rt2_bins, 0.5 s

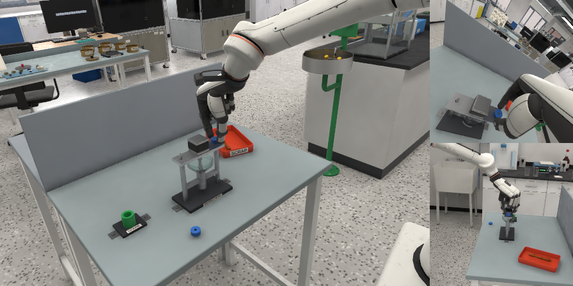R 663 15 174, 0 1 -100, 93 -37 0, 12, tips 16 43 176, 22 88 178, 10 64 89, -15 61 80, -31 59 72. Base. Camera 136 623 574, 58 -67 -47, -77 -63 -5

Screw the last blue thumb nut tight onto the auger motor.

0 98 167 155 128 128 144 198 131 118 128 128 139 128 127 126 139 129 125 136 128 126 136 128 128 128
